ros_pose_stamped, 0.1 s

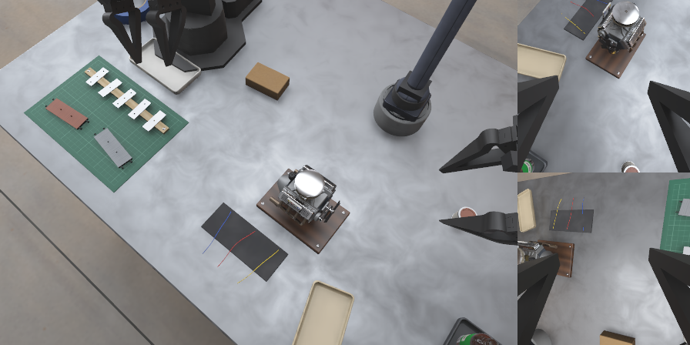R 290 -328 231, 40 41 -82, 9 -91 -41, 66. L 250 113 229, 25 -58 -78, -91 -40 1, 66. Camera 528 27 660, -36 -26 -90, -57 82 -1
right_pose: {position: {x: 0.2903, y: -0.3276, z: 0.2312}, orientation: {x: -0.953, y: 0.000, z: -0.212, w: 0.217}}
right_gripper: {position: 0.0660}
left_pose: {position: {x: 0.2501, y: 0.1134, z: 0.2292}, orientation: {x: 0.791, y: -0.513, z: 0.278, w: 0.186}}
left_gripper: {position: 0.0660}

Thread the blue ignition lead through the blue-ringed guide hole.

right_pose: {position: {x: 0.2987, y: -0.3198, z: 0.2294}, orientation: {x: -0.955, y: 0.091, z: -0.172, w: 0.226}}
left_pose: {position: {x: 0.2515, y: 0.1081, z: 0.2208}, orientation: {x: 0.801, y: -0.500, z: 0.260, w: 0.203}}
